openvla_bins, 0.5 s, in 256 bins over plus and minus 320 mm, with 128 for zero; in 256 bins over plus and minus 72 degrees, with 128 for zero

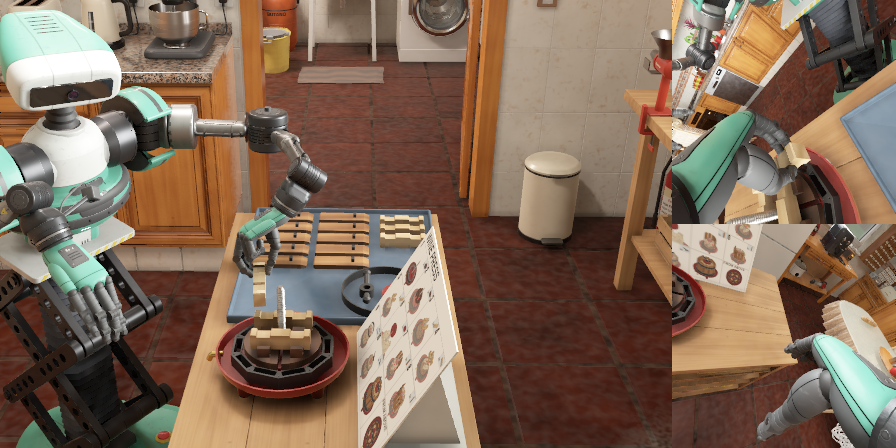R -396 154 1358, 0 89 46, 80 28 -54, 96, tips 15 -12 123, 21 106 124, 4 106 125, -13 107 122, -28 104 102. L -158 93 1688, 2 97 23, 100 -4 9, 18, tips 15 -30 124, 24 -63 125, 7 -63 125, -10 -43 56, -22 -42 51. Base. Camera 1030, 0 -89 -46

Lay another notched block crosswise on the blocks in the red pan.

128 128 128 128 128 128 255 128 128 128 128 128 128 128 128 128 128 128 128 128 128 128 135 145 106 128 137 132 9 128 128 128 128 128 128 128 128 128 128 128 128 128 128 128 128 128 128
